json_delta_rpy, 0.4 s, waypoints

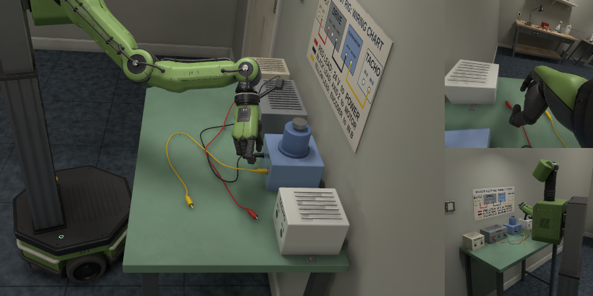R 436 -735 153, 23 -23 -95, -65 -76 3, 22, tips 17 21 106, 17 72 107, 6 43 74, -10 40 66. Base. Camera -40 -1515 857, 35 72 -60, 92 -37 9

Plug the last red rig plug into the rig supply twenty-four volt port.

{"arm": {"position": {"x": -1.3, "y": -6.8, "z": -103.6}, "rotation": {"roll": 0.1, "pitch": 0.0, "yaw": 0.0}, "grip": 0.22, "thumb": {"thumb_x": -0.1, "thumb_y": -0.1, "thumb_z": 0.0}, "index": {"index_x": 0.0, "index_y": 0.1, "index_z": 0.0}, "middle": {"middle_x": 0.0, "middle_y": 0.0, "middle_z": 0.1}, "ring": {"ring_x": 0.0, "ring_y": 0.4, "ring_z": -0.6}}}
